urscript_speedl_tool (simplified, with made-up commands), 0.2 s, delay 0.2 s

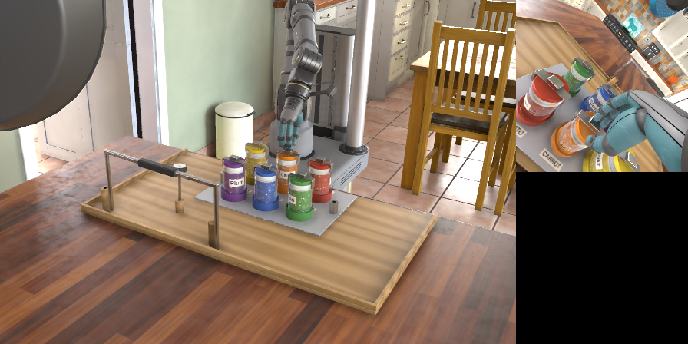R 92 569 1402, 1 100 -4, -50 -3 -87, 21, tips 13 22 104, 20 56 105, 5 56 104. Base. Camera 705, 1 42 91, 100 -2 0

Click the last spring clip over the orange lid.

speedl(in_tool([-0.002, 0.056, 0.016, 0.00, 0.00, 0.00]), a=5)
rq_move(180)
set_thumb([0.000, 0.000, 0.000])
set_index([0.000, 0.000, 0.000])
set_middle([0.000, 0.000, 0.000])
set_base([0.000, 0.000, 0.00])
